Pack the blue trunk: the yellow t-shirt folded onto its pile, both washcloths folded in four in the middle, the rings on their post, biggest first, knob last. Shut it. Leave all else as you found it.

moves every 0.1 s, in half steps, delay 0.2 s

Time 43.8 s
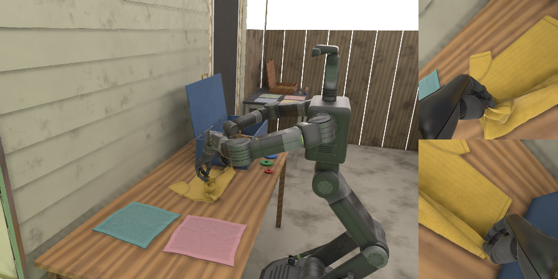C518 R528684685544588484417547531000t516545622i519559625m504556624r488551622l473553609e595612723 L499677629533594488588465467000t514436614i521453622m502446624r488450621l472447609e531613552

R488516503497500490500 L480532507498500498500
R492518504497500490500 L484532505498500498500
R494516502496500492500 L488530503498500498500
R496512502496500494500 L492524504500498498500
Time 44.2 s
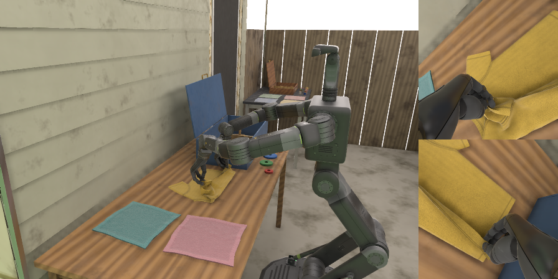C518 R526686686551584481421554529000t516545622i519559625m504556624r488551622l473553609e591612719 L494683631536592487586461467000t514436614i521453622m502446624r488450621l472447609e531615559

R498510500498500496500 L496518502500498498500
R500506502
L500504500
R502500500500500500500
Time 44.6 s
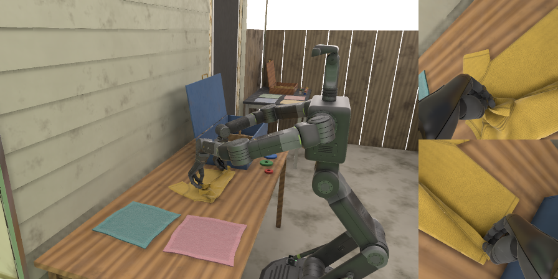C518 R525689686555581479424559528000t516545622i519559625m504556624r488551622l473553609e589614715 L491688631538591486586459468000t514436614i521453622m502446624r488450621l472447609e532617562

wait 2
R502498500 L504494498
R504494498 L506488498
R508490496 L508478496
R512488495 L514474495
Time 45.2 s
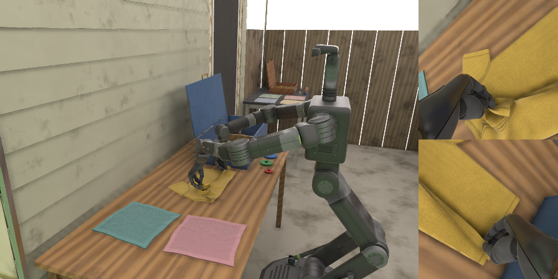C518 R525689686555581479424559528000t516545622i519559625m504556624r488551622l473553609e589614715 L492688631538591486586459468000t514436614i521453622m502446624r488450621l472447609e532617562

R514488495 L518472493
R518488495 L523478491
R522492493 L529484490
R525496491 L533492486
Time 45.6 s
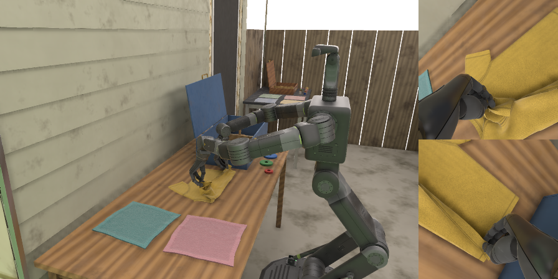C518 R527687686555581480424559528000t516545622i519559625m504555624r488551622l473553609e590613717 L494683631538591486586460468000t514436614i521453622m502446624r488450621l472447609e531615559

R527500490 L535498486
R525504489 L531502488
R516508493500500498500 L518510493498502498500
R506510498498500496500 L506518498498500496500
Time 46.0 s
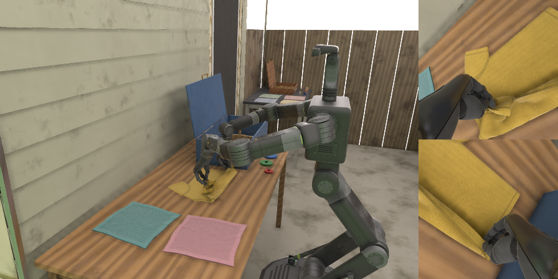C518 R531686684555581480424559528000t516545622i519559625m504555624r488551622l473553609e593613720 L499681628538592486586460469000t514436614i521453622m502446624r488450621l472447609e531615554

R500514500498500496500 L498528502498500494500
R500516500498500496500 L496532502
R500514500 L496530502e499506514
R500510500500500498500 L496524502
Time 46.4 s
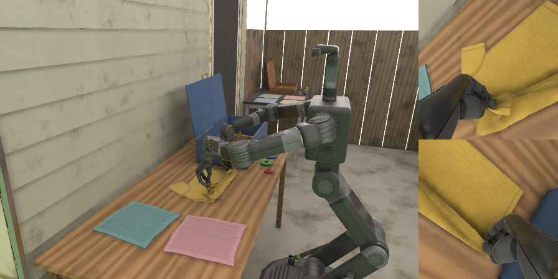C518 R533687684556580479425560528000t516545622i519559625m504555624r488551622l473553609e593614720 L501684628540590485585457469000t514436614i521453622m502446624r488450621l472447609e532616554

L496512502500500500500
L500504500
hold
hold
